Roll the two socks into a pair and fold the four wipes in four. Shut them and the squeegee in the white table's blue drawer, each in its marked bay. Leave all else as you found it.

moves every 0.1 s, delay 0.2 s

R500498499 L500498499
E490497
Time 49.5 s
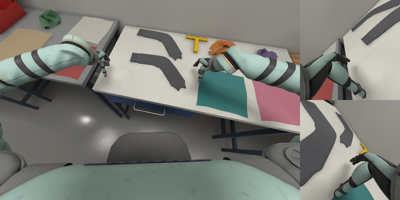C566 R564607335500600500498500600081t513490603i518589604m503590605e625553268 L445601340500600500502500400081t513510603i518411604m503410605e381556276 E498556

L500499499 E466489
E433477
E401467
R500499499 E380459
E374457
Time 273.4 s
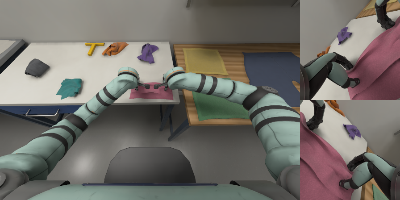C560 R522618341500600502500498600037t513511604i518561605m503560605e593574291 L481617341500600502500502400033t513485604i518440604m504439605e422601279 E500550

R501499498507500500500 L500499498507500500500i500501500
R500499498508500500500 L500499497507500500500t500499500m500502500
R500500497507500500500 L500499496507500500500
R500500496505500499500 L500500496i500501500
R500501496 L500500496
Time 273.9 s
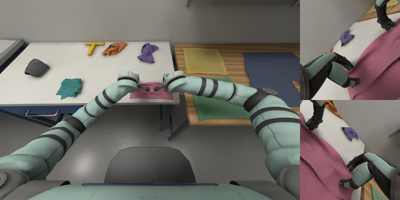C560 R522617340500599511500489599037t512511604i518561605m503560605e594575289 L481616340500599511500511401031t513484605i518441605m504440605e421602277 E500550

R500501496t500501500m500499500 L499500495m500501500
R500501494i500499500 L499500493
R500501493e502499499 L500500492t500501500
R500500493t500499501m500499500 L500500492t500501500i500501500m500501500
R500500492i500499500 L499500491
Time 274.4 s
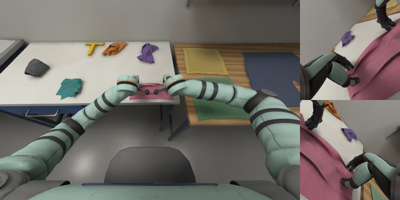C560 R522617338500599514500486599031t513516604i518561605m503559605e594576288 L481616337500599514500514401028t513482604i518442605m504441605e420603275 E500550

R499501491 L499500489
R499501490t500498500i500498500m500499500 L500500489t500501500m500501500
R499501490t500498500m500498500 L500500488
R499501489i500498500 L499500487
R500500489 L499500487
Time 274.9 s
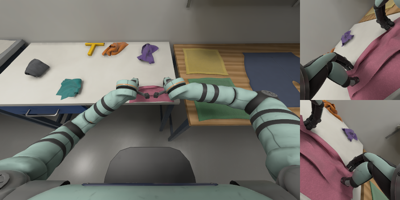C560 R522617334500599514500486599028t513518604i518559605m503558605e595576288 L481617333500599514500514401026t513481604i518443605m504442605e419605272 E500550

R500500490t500498501 L500499489
R499500493i500499500 L500500492
R499500496 L500500496
Rt500498500i500499500m500498500
Rt500499500i500499500
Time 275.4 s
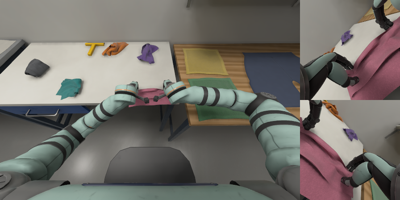C560 R522617330500599514500486599025t512519604i518557605m504557605e595578287 L481617328500599514500514401026t513480604i518443605m504442605e419608269 E500550

hold
R500500498i500499500
R500500496i500499500 L500499498
R500500493
R500500492i500499500 L500500498
R500500492
hold
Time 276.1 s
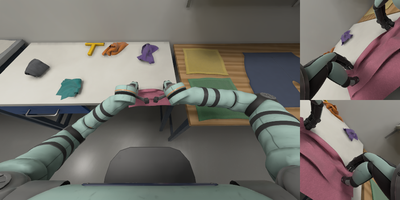C560 R522617328500599514500486599022t513520604i518556605m504555605e596578286 L481617327500599514500514401026t513481604i518443605m504442605e420608268 E500550

Rm500499501
hold
Rt500499501i500499500m500499500
R500499499 L500498499e497498503
R500494498501500500500m500499500 L500494499502500500500
R500489498503500500500t500499500 L500489499503500500500
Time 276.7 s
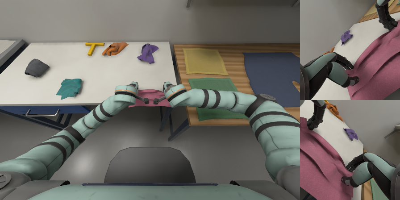C560 R522617327500599514500486599021t513521604i518555605m504554606e596579286 L481617327500599514500514401025t513480604i518443605m504442605e420608268 E500550

R500485499506500500500t500497500i500504500m500504500e502495502 L500486498506500500500t500503501i500496501m500497500
R501484499509500500500t501500500i500503500e502496501 L499485498510500500500t500502501m500496500
R503485499513500500500t500495500i500509500m500510500e504500497 L497486499513500500500t500507500i500490500m500490500
R504487500515500500500t500499500i500503500m500505500e506501495 L496487500514500500500t500501500i500497500m500497500
R507490503515500500500t500494500i500507500m500508500 L494489502515500500500t500505500i500494500m500494500
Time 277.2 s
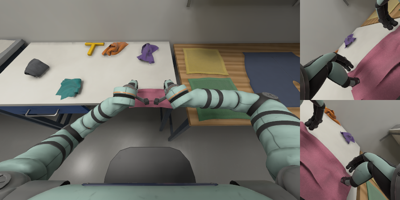C560 R522611327500597522500478597025t513519604i518557605m504556605e596577286 L480611327500597523500523403031t513484605i518440606m504440605e418607269 E500550

R509493504514500500500t500499500i500502500m500502500 L493492503515500500500t500501500i500498500m500499500
R507495503512500500500t500495500i500506500m500505500 L494495502511500500500t500502500i500498500m500498500
R505497502508500500500 L496497501507500500500
Rm500503500 L497498501504500500500
R501499499501500500500 L499499500
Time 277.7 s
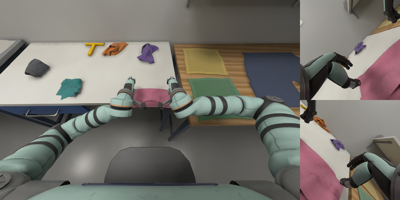C560 R526607329500588547500453588037t513514605i518564605m503564605e601578283 L478607329500588547500547412042t513488605i518433606m504433606e409604268 E500550

L500499499
hold
B498500500
B490500500
B475499501
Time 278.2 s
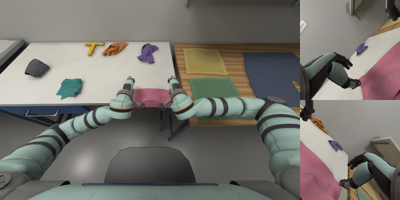C560 R527607330500587550500450587043t513512605i518568605m503567605e601578282 L477607330500586550500550414043t513488605i518433606m504433606e408604268 E500550

B460498502
B451498502
B448499501
B452499501
R499501504 B462499501
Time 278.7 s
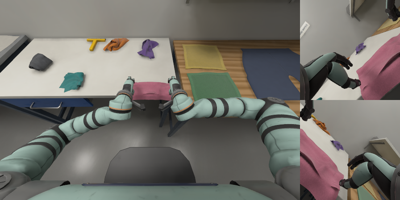C560 R527606328500587550500450587043t513512605i518568605m503567605e601578281 L477606328501586550500550414043t513488605i518433606m504433606e408604266 E500550

B477499501
hold
hold
hold
hold
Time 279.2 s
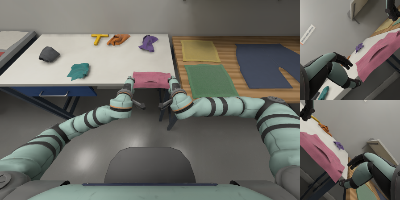C559 R527606331500586550500450586043t513512605i518568605m503567605e601578285 L477606331500586551500551414043t513489605i518433606m504433606e408604270 E500550

hold
hold
hold
hold
hold
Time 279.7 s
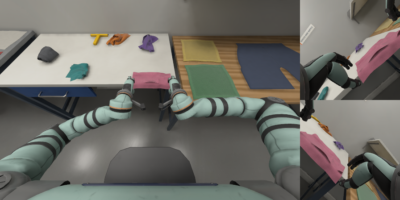C560 R526606330500587550500450587043t513512605i518568605m503567605e601578283 L477606330500586550500550414043t513489605i518433606m504433606e408604268 E500550

hold
hold
hold
hold
hold
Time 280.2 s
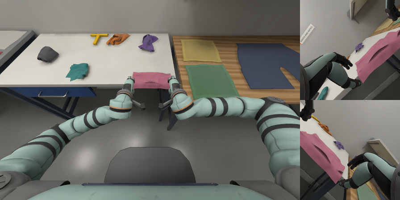C560 R527607330500587550500450587043t513512605i518568605m503567605e601578282 L477607330500587550500550413043t513489605i518433606m504433606e408604268 E500550

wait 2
R500501498504500500500t500498500i500501500m500501500 L499501498504500500500t500502500i500498500m500498500
R500505498509500500500i500502500m500502500 L498504498508500500500
R499508498513500500500t500496500i500503500m500504500 L498508498512500500500t500504500i500496500m500497500
R499509498515500500500t500498500i500502500m500502500 L498510499516500500500t500502500i500498500
R500511497516500500500t500496500i500504500m500504500e496512495 L497511499517500500500t500504500i500496500m500496500
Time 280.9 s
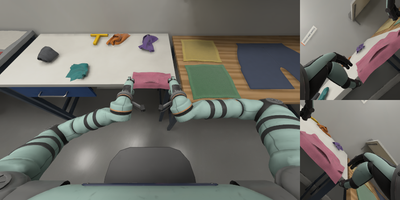C560 R527608330500583555500445583045t512510605i518568605m503568605e601580281 L477608330500583555500555417045t513490605i518432606m504432605e406603267 E500550

R500511497517500500500t500498500i500502500m500502500e494512496 L497511499517500500500e493498496
R499512498517500500500t500495500i500505500m500505500e493513495 L498512500517501500500t500505500i500495500m500495500
R500511498517500501500t500497500i500502500m500502500e491513495 L499512501517501501500t500503500i500497500m500497500
R500512498517500501500t500496500i500504500m500504500 L499513501516500501500t500504500i500497500m500497500
R500512500517500500500 L499513502516500500500
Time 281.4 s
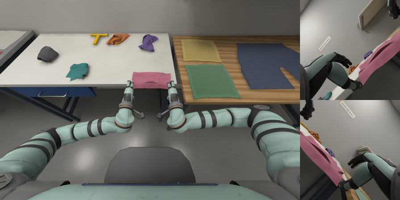C560 R526614330501563578500422563054t512506605i518573606m503573605e599587278 L475614331501562578500578438055t512494605i518427606m503427605e402603263 E500550

R500513503517500500500 L499514506517500500500
R500513506516500500500 L499514510517500500500
R500509509513500500500 L500510510513501500500
R500505510510500500500 L500505511509501500500
R500501511e491500506 L500502511505500500500
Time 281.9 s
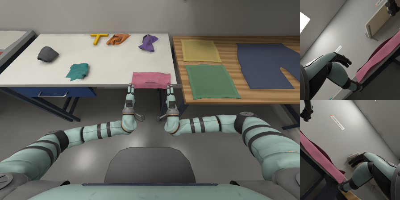C560 R526621332501535594500406535062t512502605i518577606m503577605e593595275 L475621334500535594500594465062t512498605i518424606m503424605e407607262 E500550

R500499512e494496508 L500500511
R500499514500500500500e495496507 L500498511
R500498515e495496507 L499498511
R500498513e496496506 L499499509
R500499509e497497505 L500499506
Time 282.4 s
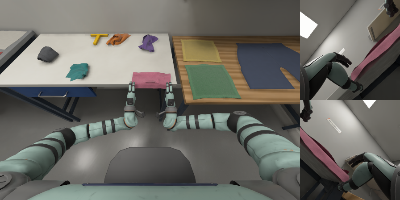C560 R526622339500526597500403526062t512502605i518577606m503577605e589596277 L475623341501526597499597474062t512498605i518424606m503424605e411607265 E500550

R500498504
L500498500
hold
hold
R501499498t500502500i500498500m500497500 L500498498t500499500i500501500m500502500
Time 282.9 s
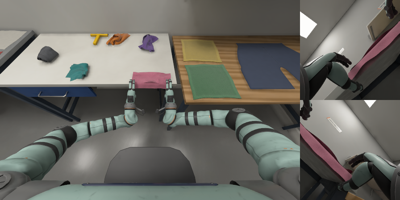C560 R526622343501526597500403526062t512502605i518577606m503577605e588595279 L475623344501526596499596474062t512498605i518424606m503424605e411606266 E500550

Ri500499500m500499500 L500498497i500499500m500501500
R500498497t501508500i499495500m500497500 L500498497t500493500i500503500m500502500
Rt500504500i500496500m500496500 L500497497t500497500m500504500
R500497498t500504500i500496500m500495500 Lt500497500m500505500
R500497498t500504500i500496500m500495500 L500497498t500497500i500503500m500505500
R500498498i500496500m500495500 L500497498i500503500m500505500
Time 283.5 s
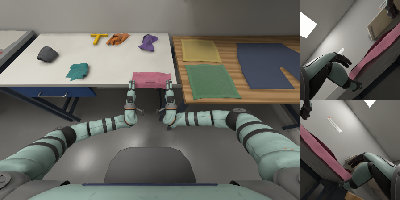C560 R526622342501526597500403526053t513508605i518573606m503574605e588595279 L475622343501526596499596474055t513494605i518426606m503426606e411606266 E500550

R500498498t500504500i500495500m500495500 L500497498t500495500i500506500m500505500
R500498498t500504500i500496500m500495500 L500498498t500497500i500504500m500505500
R500498498t500501500i500499500m500499500 L500498498t500497500i500504500
Rt500506499i500496499m500498499 Lt500497500i500505500m500505500
R500497499t500501500i500497500m500497500 L500497498t500496500i500505500
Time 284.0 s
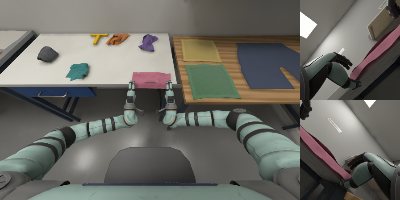C560 R526622342501526597500403526041t513512605i518567606m503566605e588595279 L475622343501526596499596474044t513490605i518432606m504434606e410606266 E500550

Rt500501500i500499500m500499500 Lt500496500i500505500
R500498498t500506500i500496500m500497500 Lt500496500
Rt500502500i500498500 Lt500496499i500504499m500503499
Rt500504500i500497500 Lt501491499i500507499m500505499
Rt500508498i500494499m500496499 Lt500497500i500502500m500502500
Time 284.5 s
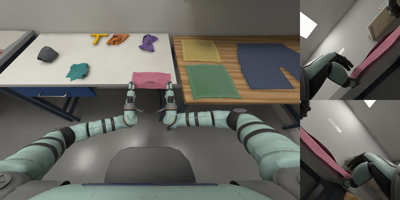C560 R526621341501526597500403526035t513516604i518563605m503563605e589595279 L475621342501526596499596474034t513485605i518438606m504439606e410606265 E500550

Rt499500500i500499500m500499500 L500498499t500498500i500501500
R500498499t500504500i500497500m500498500 Lt500494499i500504499m500502500
Rt500499501i500499501 L500497499t499500500i500501500m499500500
R500497498t500503500i500496500m500496500 Lt500496500i500503500m500502500
Rt500503500i500496500m500496500 L500497499t500500501i500500501m500502500
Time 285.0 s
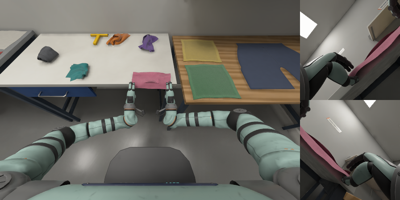C560 R526621341501526597500403526026t513521604i518559605m503560605e589595278 L475621342501526596499596474023t513479604i518443605m504442605e410606265 E500550

Rm500496500 Lt500498500m500501500
R500498499m500501500 Lt500492498i500505499m500503499
Rt500507499i500495499m500499500 Lt500498500i500502500m500501500
Rt500501500i500499500m500500501 Lt500494499i500505499m500502500
Rt500505499i500496499m500497500 Lt500502501i500501501
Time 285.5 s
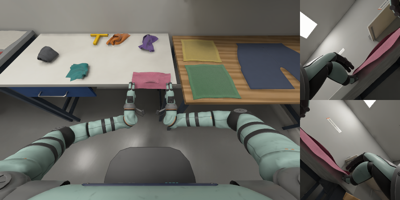C560 R526621341501526597500403526017t513525604i518554605m504555605e589595278 L475621342501526596499596474017t513475604i518446605m503445605e410606265 E500550

R500498499t500499500i500499500m500498500 L500498498t500501500i500501500m501500500
Rt500499500i500499500 Lt500495499i500504499m500502500
Rt500505499i500497499m500498499 L500498499t500501500i500501499m500499500
R500498499t500499500i500501500m500499500 Lt500495499i500504499m500502500
Rt500504499i500498499m500498499 Lt501491497i499507498m500503499
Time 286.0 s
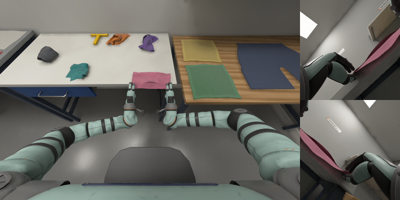C560 R526621341501526597500403526012t513528604i518550605m504554605e589594278 L475621342501526596499596474009t513471604i518451605m504447605e410606265 E500550

Rt500498501i500501501m500499500 Lt500501501i500499501m500502500
R500498499t500497501i500502501m500501500 L500498499m500499500
Rt500502500i500499500m500499500 Lt500498500i500501500m500501500
R500498499t500500501i500499500m500499500 L500498499t501489496i500507497m500504499
Rt500502500i500498500m500496500 Lt502485494i499510496m500506498
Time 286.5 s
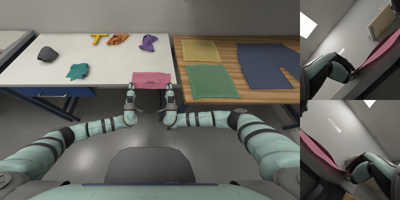C560 R526620341501526597500403526011t513528604i518551605m504552605e589594278 L475620342501526596499596474008t513470604i518451605m504448605e410606265 E500550

Rt500502499i500499500m500500501 Lt500503501i500498501m500502501
Rt501510497i500494498m500498499 Lt500499500i500501500m500498501
Rt500499500i500501500m500501500 Lt501493498i500506498m500499500
Rt500503499i500498499m500498499 Lt501488496i500509497m500502499
Rt501508497i500495498m500497499 Lt501490496i500508497
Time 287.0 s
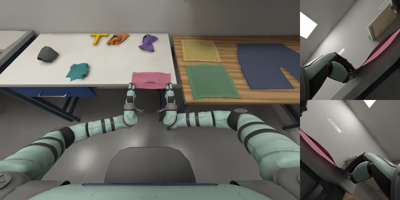C560 R526620341501526597500403526001t513534603i518546604m504550604e589594278 L475620342501526596499596474002t513466603i517453605m504451605e410606265 E500550

Rt501512495i499492497m500495498 Lt501489496i499509497
R500498499t501510496 Lt501488495i499510496m500502499
Rm500498499 L500498499
Li499511496
hold
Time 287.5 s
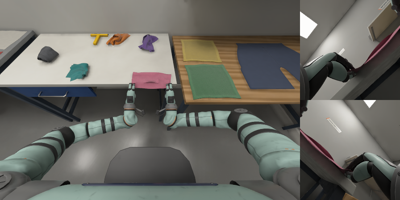C560 R526620341501526597500403526000t513536602i517546604m503546603e589594279 L475620342501526596500597474000t513465603i518452605m504454603e410606265 E500550

hold
hold
Lm500501500
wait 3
R500494500498500500500 L500494500499500500500e498496505
R500488501496500500500 L499489501496500500500
R500482502494500500500 L499483502494500500500
R500477502493500500500 L500477502493499500500
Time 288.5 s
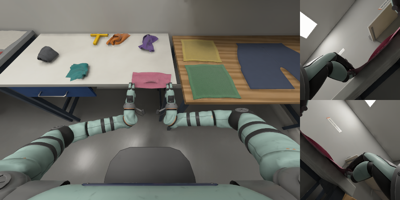C560 R526619341501528596500404528000t513536602i517546604m503546603e590594279 L475619342501528596500596472000t513464603i517453605m504455603e409605266 E500550

R500474503491500500500e510480509 L500474502491499500500
R500472504489500500500e510477511 L500471503489500500500
R500468505487500500500e510475510 L500468505487500500500
R500466506486500500500e510475510 L500467506486500500500e494485514
R500464507486500500500e508474510 L500464507486500500500e497484516
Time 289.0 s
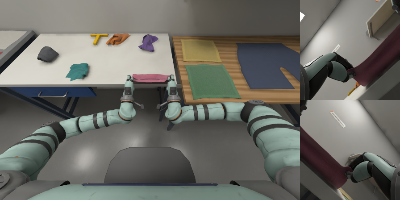C560 R526606343501544590500410544000t513536602i517546604m503546603e595584283 L475606344500545590500590455000t513464603i517453605m504455603e404600269 E500550

R500464506486500500500e506473509 L500463507485500500500e501486516
R500463506486500500500e504472509 L500463506485500500500e505487516
R500463505485500500500e503473509 L500464505486500500500e508488517
R500464504486500500500e501474509 L500464504487500500500e511489518
R500465503488500500500e500475508 L500465503488500500500e514489519
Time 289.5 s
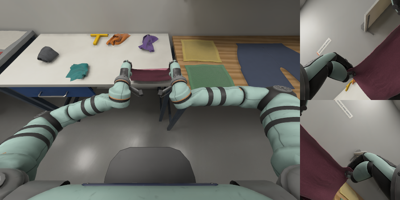C560 R526588347500567574501426567000t513536602i517546604m503546603e600570288 L475588347500568574499574432000t513464603i517453605m504455603e404593277 E500550

R500465503489500500500e498474508 L500466503488500500500e516488519
R500465503489501500500e497473507 L501465503488500500500e519487520
R500465503488501500500 L501465502489500500500e522486520
R500465502488500500500 L500465502489499500500e523484520
R499465502488500500500 L500465502488499500500
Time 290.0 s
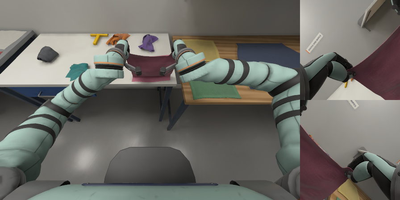C560 R527570349501583556501444583000t513537602i517546604m503546603e600555292 L475570349500583556499556417000t513464603i517453605m504455603e412586287 E500550

R500466502489500500500 L500467502489500500500
R500473500491500500500 L500474501492500500500
R500481499494500500500 L500481500494500500500
R499490499 L500489499
R499496499
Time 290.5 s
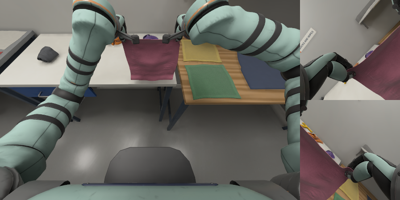C560 R526554349500592539501461592000t513537602i517546604m503546603e597541294 L475554350500592539499539408000t513464603i517453605m504455603e425578297 E500550

R500498499500500500500
hold
hold
hold
hold
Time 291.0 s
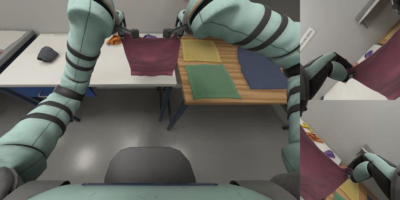C560 R526553349500593538501462593000t513537602i517546604m503546603e597539294 L475553350500593538499538407000t513464603i517453605m504455603e427576298 E500550

hold
hold
hold
hold
hold
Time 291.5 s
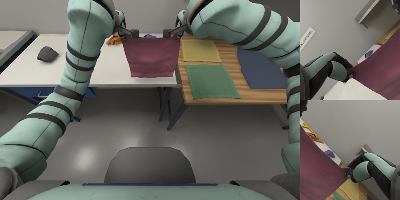C560 R526553349500593538501462593000t513537602i517546604m503546603e597539294 L475553350500593538499538407000t513464603i517453605m504455603e427576298 E500550

hold
R499500499 L500499498
R499507499 L500506498
R500514498 L500514499
R500521498 L500520499
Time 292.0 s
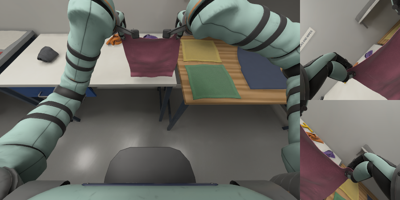C560 R526553350500593538501462593000t513537602i517546604m503546603e597539294 L475553350500593538499538407000t513464603i517453605m504455603e427576298 E500550

R500524500 L500523500499500500500
R500522509498500500500 L500522508498500500500
R499520517497500500500 L499520516497500499500
R499519521497500500500 L499519521497500499500
R500518523498500500500 L500518523498500500500
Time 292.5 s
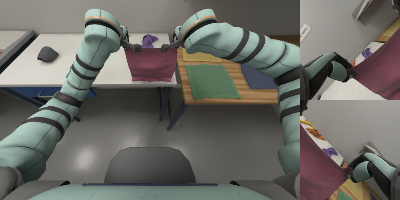C560 R527566353500593536501464593000t513537602i517546604m503546603e597546294 L475565353500593536499536407000t513464603i517453605m504455603e423581294 E500550

R500517522498500500500 L500517522498500500500
R500517521 L500518521498500500500e496495501
R500518521499500500500 L500518521
R500518521 L499518521
R500518521 L500518521500501499500
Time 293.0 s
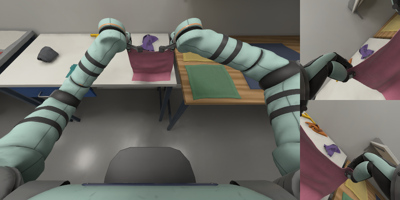C560 R527577365501595532501468595000t513537602i517546604m503546603e593553296 L475577366500595531500531405000t513464603i517453605m504455603e421580294 E500550

R500518521 L500518521
R500519520 L500518520501500500500
R499519518502499500500 L500518518502500500500
R500515514503499500500 L500515513503500500500
R500510508503500500500 L500510508503500500500
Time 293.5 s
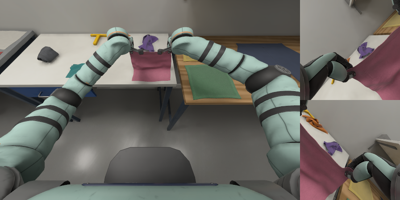C560 R527588377501595531501469595000t513537602i517546604m503546603e588558297 L475588378500595531499531405000t513464603i517453605m504455603e422580295 E500550

R500504502 L500504503
L500500499
R500498499
hold
hold
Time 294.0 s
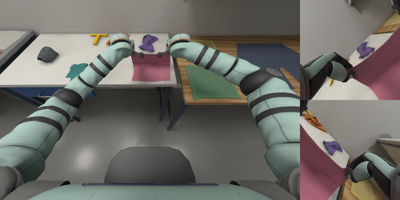C560 R527593381501594534500466594000t513537602i517546604m503546603e586561298 L475593381500594534499534406000t513464603i517453605m504455603e423581294 E500550

hold
R500501493504500500500e504503498 L500501493504500500500
R500505486508500500500e509509494 L500504487508500500500
R501509481512500500500e512517490 L500509481512500500500
R501512477515500500500e512523487 L501512477515500500500
R501515475515500500500e511526486 L501515475515500500500
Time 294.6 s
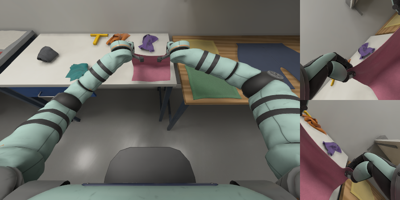C560 R527594377501591542500458591000t513537602i517546604m503546603e588563296 L475594378500591542499542409000t513464603i517453605m504455603e421584292 E500550

R501517476515500500500e509526485 L501517476514500500500
R501519478515500500500 L501519478515500500500
R501520479515500500500 L500520478515500500500e492518477
R501521480516500500500 L500521479515500500500e494517477
R500521481515500500500 L500520481515500500500e497517478
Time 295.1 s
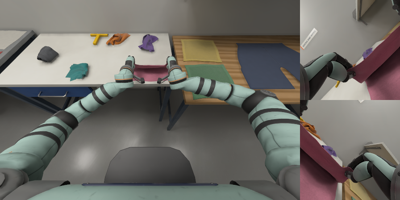C560 R527603366501575566500434575000t513537602i517546604m503546603e594576288 L476603366500575566499566425000t513464603i517453605m504455603e414597279 E500550

R499517485512500500500 L500517485513500500500e499513483
R500511490509500500500 L500512490509500500500
R500505495
L500500498
R500499499
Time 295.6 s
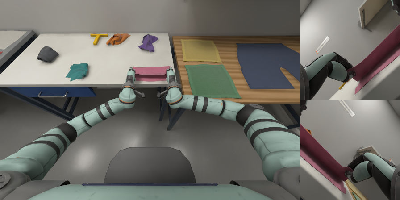C560 R527612359500559581500419559000t513537602i517546604m503546603e594588281 L476612359501559581500581441000t513464603i517453605m504455603e412605269 E500550

hold
R500499499501500500500 L499499499501500500500
R500502496503500500500 L499502496504500500500
R500506492506500500500 L500506493506500500500
R500507491507500500500 L501508491506500500500
R500507491507500500500 L501507491506500500500
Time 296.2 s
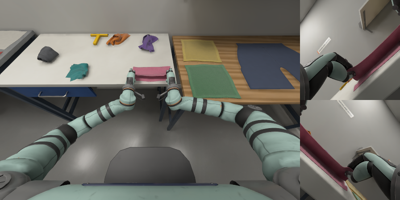C560 R527614358500556583500417556000t513537602i517546604m503546603e594589280 L475613358501556583500583444000t513464603i517453605m504455603e412605268 E500550

R500504494 L500503494504500500500
hold
L500499499
hold
hold
Rt502512495i500491496m500498499 Lt501489496
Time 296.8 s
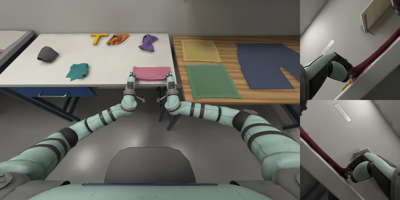C560 R527616355500550587500413550000t513537602i517546604m503546603e593593277 L476616356501550586500586450000t513464603i517453605m504455603e413608265 E500550

Rt503517492i500487495m500496499 Lt501491497i500509497
Ri500487494 L500498500t501492497i500508497m500499500
R500497500t502511495i499490496m500498499 L500497500t501495499i500506498m500499501
Rt500498500i499499499m500503501 L500497500t500502500i500501499m500497501
R500497500t500489503i499506501m500506502 L500497500t500509501i500496500m500494501
R500497500t500489503 L500497500t500508501i500497500m500497501
R500497500t501486502i500509501m500507501 L500496500t500510501i500493500m500494501
